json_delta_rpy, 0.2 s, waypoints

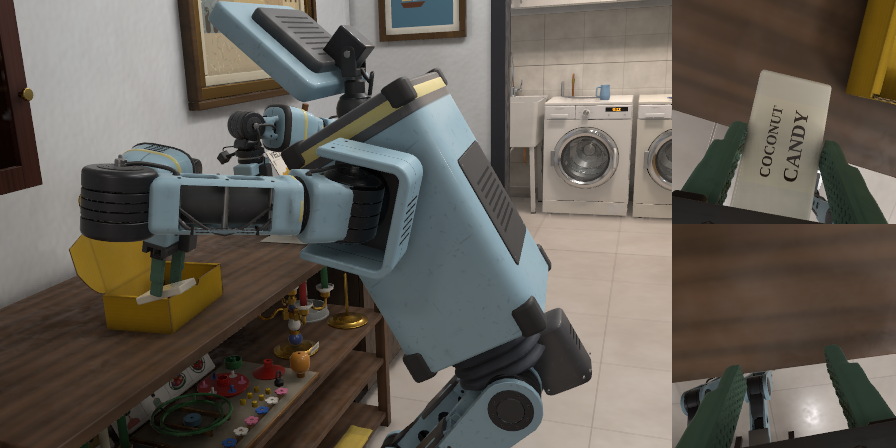R 469 -283 964, -5 -2 -100, 0 -100 2, 59. L 447 183 938, 23 1 -97, 0 -100 -1, 54. Base. Camera -244 1238 1344, 31 -92 -25, -95 -31 -5

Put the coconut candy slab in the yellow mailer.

{"right": {"position": {"x": 56.5, "y": 34.1, "z": -12.0}, "rotation": {"roll": 0.0, "pitch": 1.6, "yaw": 0.0}}, "left": {"position": {"x": 45.1, "y": -55.3, "z": -7.3}, "rotation": {"roll": -0.4, "pitch": -1.3, "yaw": -0.1}, "grip": 0.45}, "base": {"forward": -0.2, "left": 0.3, "turn_left": 0.0}}
